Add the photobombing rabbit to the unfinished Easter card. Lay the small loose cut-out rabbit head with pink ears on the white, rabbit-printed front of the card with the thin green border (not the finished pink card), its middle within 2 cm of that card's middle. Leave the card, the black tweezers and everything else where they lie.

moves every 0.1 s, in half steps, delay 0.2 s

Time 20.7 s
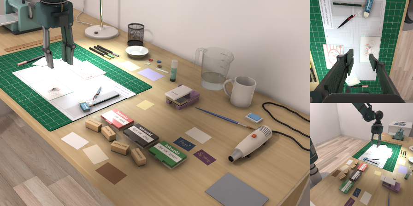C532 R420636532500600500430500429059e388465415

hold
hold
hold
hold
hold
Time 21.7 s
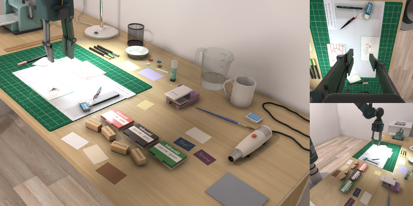C532 R421632532500600500430500429059e387462412

hold
hold
hold
hold
hold
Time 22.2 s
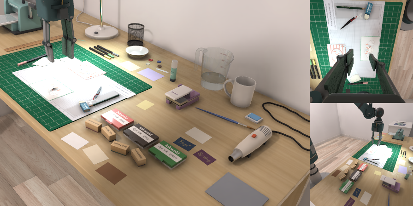C532 R421632532500600500430500429059e387462412

done
